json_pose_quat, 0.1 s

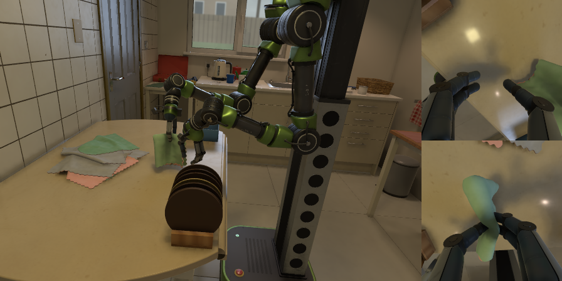R 520 63 929, 0 0 -100, 2 -100 0, 0, tips 0 -10 145, 12 7 147, -12 8 147. L 419 189 900, 10 -8 -99, 81 -57 13, 40, tips 0 29 146, 12 -28 146, -12 -28 146. Base. Camera 305 1119 1342, 3 -93 -36, -100 -6 6
{"right": {"position": [0.520, 0.063, 0.929], "rotation": [0.001, 1.000, 0.012, 0.001], "gripper": 0.000, "thumb": [0.000, -0.010, 0.145], "index": [0.012, 0.007, 0.147], "middle": [-0.012, 0.008, 0.147]}, "left": {"position": [0.419, 0.189, 0.900], "rotation": [0.061, 0.886, 0.460, 0.027], "gripper": 0.040, "thumb": [0.000, 0.029, 0.146], "index": [0.012, -0.028, 0.146], "middle": [-0.012, -0.028, 0.146]}, "base": [0.000, 0.000, 0.000]}

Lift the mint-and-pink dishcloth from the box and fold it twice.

{"right": {"position": [0.519, 0.072, 0.940], "rotation": [0.000, 1.000, 0.012, 0.001], "thumb": [0.000, 0.017, 0.129], "index": [0.012, -0.014, 0.136], "middle": [-0.012, -0.013, 0.136]}, "left": {"position": [0.418, 0.189, 0.900]}}
